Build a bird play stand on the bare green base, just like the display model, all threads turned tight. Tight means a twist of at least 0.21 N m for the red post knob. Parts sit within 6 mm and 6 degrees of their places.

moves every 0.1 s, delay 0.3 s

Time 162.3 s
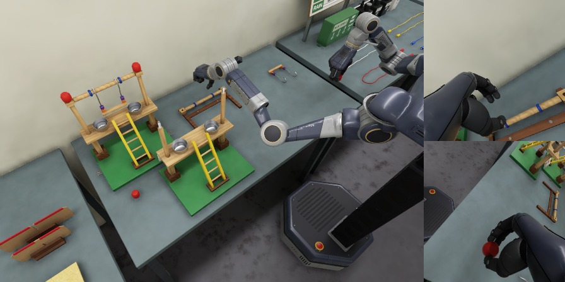C554 R640696484519597514422524442023t514526624i523564625m506564625r490543556l478542551e706689499 L487701477488598515563519425032t515477625i524430626m506430625r490460566l478461560e551677387

L500514498
hold
hold
hold
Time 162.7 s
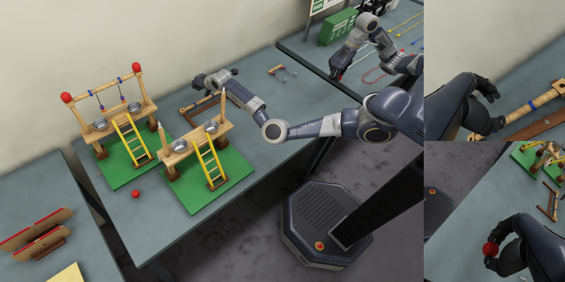C554 R640696484519597514422524442023t514526624i523564625m506564625r490543556l478542551e706689499 L485716480488598516559520422032t515477625i524430626m506430625r490460566l478461560e554680391

L501507500
L501515499
L502521499
L502522499t500494500i500505500m500504500
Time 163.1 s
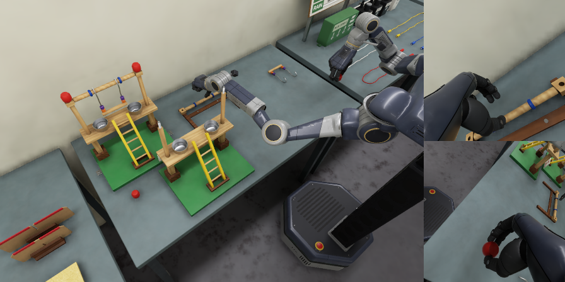C554 R640696484519597514422524442023t514526624i523564625m506564625r490543556l478542551e706689499 L485717480488598517559521422032t515477625i524430626m506430625r490460566l478461560e554681390

L502519500i500506500m500505500
L501514499500500501500t500494500i500506500m500505500
L501507499500501501500t500495500i500506500m500505500
Lt500495500i500506500m500505500
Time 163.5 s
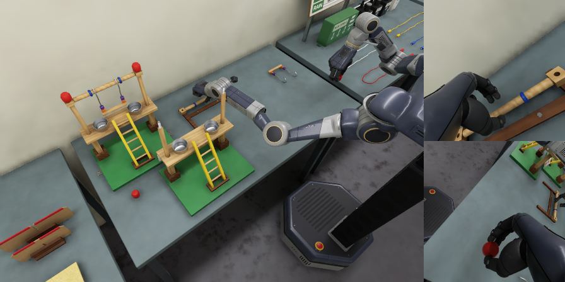C554 R640696484519597514422524442023t514526624i523564625m506564625r490543556l478542551e706689499 L485726480488598517559520422027t515474625i524432626m506431625r490460566l478461560e556684391

Lt500495500i500506500m500505500
Lt500495500i500506500m500505500
L501498500500499500500t500499499i500501499m500505500
Lt500495498i499504498m500501499
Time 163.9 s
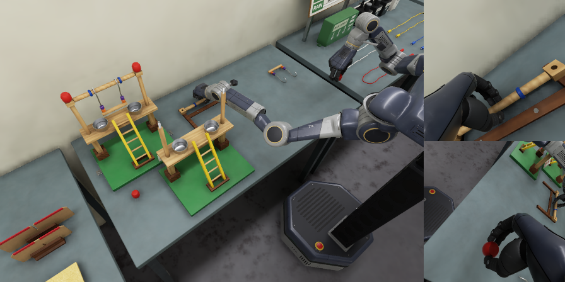C554 R640696484519597514422524442023t514526624i523564625m506564625r490543556l478542551e706689499 L485729480488598517558521422014t515468625i524439626m506438625r490460566l478461560e557685392

L502499499t501489497i499505498m500503498r500500498l501500498
Lt501484495i499507498m500504497r500500497
Lt502484495m499506497l501499497
Li498508497r500500497
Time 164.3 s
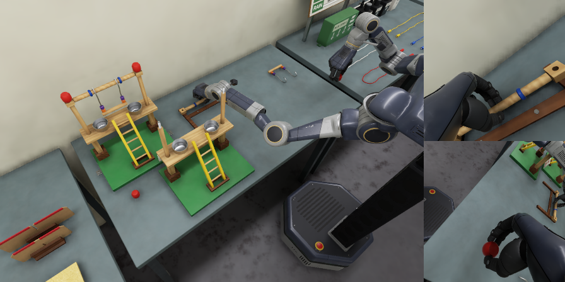C554 R640696484519597514422524442023t514526624i523564625m506564625r490543556l478542551e706689499 L485729480487598516559521422012t515468625i524441625m507440625r490460566l478461560e557685392

Lr500500497l501500497
Ll500500498
Rt502512497i500494498 Li499508498r500500497l500500498
Ll500500498
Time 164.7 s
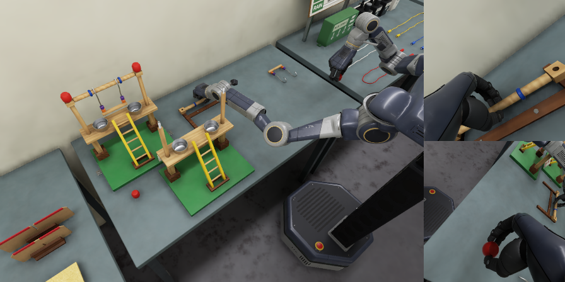C554 R640696484519597514422524442023t514526624i523564625m506564625r490543556l478542551e706689499 L485729480487598516559521422011t515466624i524441626m506440625r490460562l479460556e557685392

hold
Lr500499497l500499498
hold
R503500496501499500500e502497502 L502492499
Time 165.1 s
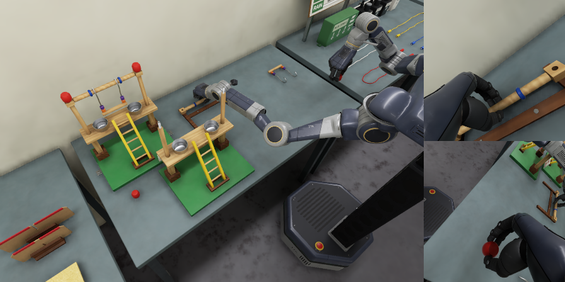C554 R640696484519597514422524442023t515526624i524563625m506564625r490543556l478542551e706689499 L485729480487598517559521422011t515466624i524441626m506440625r490460559l479460554e557685392

R507500491501497499500e507492504 L502480499t501486496r500499499l500499499
R513496489501495496500e510482510 L505470501
R520490492501494491500e510470516 L510465504
R526484496500494487500e510460519 L524471511r500499499
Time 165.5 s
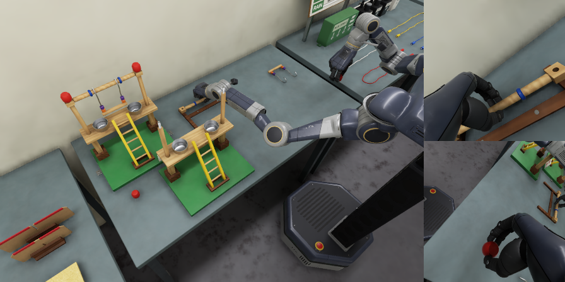C554 R641696483520597515423525441023t515526624i524563625m506564625r490543556l478542551e707689499 L485727480487598517559521422011t515466624i524441626m506440625r490459557l478459552e557685392

R529480500498495485500e510454517 L540482520
R526485496498498488500e514462511 L552493525e506509504
R519495486499501497500e518478504 L557500528e508510508
R510506475499504506500e525490498 L559503528e510510512
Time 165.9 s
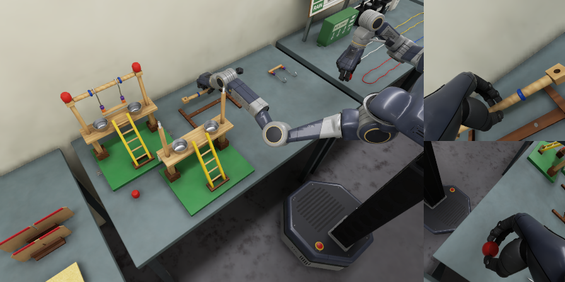C554 R652690480535592518435538434023t515526624i524563625m506564625r490543556l478542551e712672507 L495714485487598517559521422011t515466625i524441626m506440625r490458556l478459551e556684390

R503515468500507513500e528502492 L559503527
R499517468500508515500e525515489 L558502527
R498513475500506513500 L559501526
R499507485500503508500 L559499526
